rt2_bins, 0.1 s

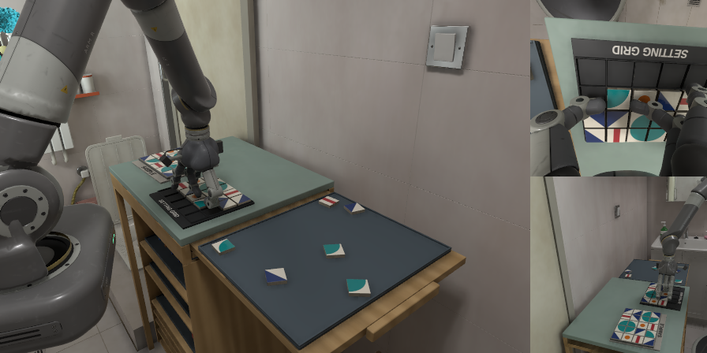R 354 372 874, -2 5 -100, -34 94 5, 37, tips 0 -32 158, 30 113 166, 0 28 161, -30 114 166. Base. Camera 285 -550 1341, 23 88 -41, 96 -27 -3

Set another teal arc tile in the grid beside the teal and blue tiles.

0 137 119 135 128 128 125 186 128 128 128 128 132 125 128 129 127 128 132 125 128 128 128
